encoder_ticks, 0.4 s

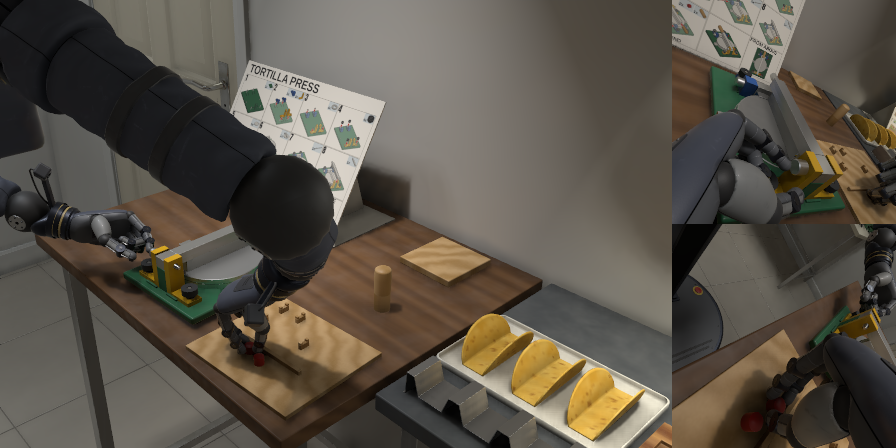R joints 39 62 -88 102 102 -38 -102, 325 -217 26, 19 8 -98, -42 91 0, 9, tips 15 32 124, 24 54 126, 6 58 125, -10 40 66, -21 39 59. L joints -19 41 -41 101 5 16 89, 303 68 75, 6 -95 -31, -100 -6 0, 9, tips 16 -29 124, 15 -64 125, 7 -43 74, -10 -40 66, -21 -39 60. Torso joints 921. Base. Camera -185 -988 699, 59 66 -46, 75 -66 0
2491,2751,1048,3207,3204,1619,887,9,15,32,124,24,54,126,6,58,125,-10,40,66,-21,39,59,1832,2510,1584,3199,2109,2230,3064,9,16,-29,124,15,-64,125,7,-43,74,-10,-40,66,-21,-39,60,921,0,0,2048

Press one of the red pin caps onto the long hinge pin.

2524,2772,1050,3267,3166,1600,1011,0,17,43,121,23,50,124,6,53,123,-9,40,61,-20,39,56,1832,2510,1584,3199,2109,2230,3064,10,16,-30,124,16,-64,125,7,-43,74,-10,-40,66,-21,-40,59,921,0,0,2048
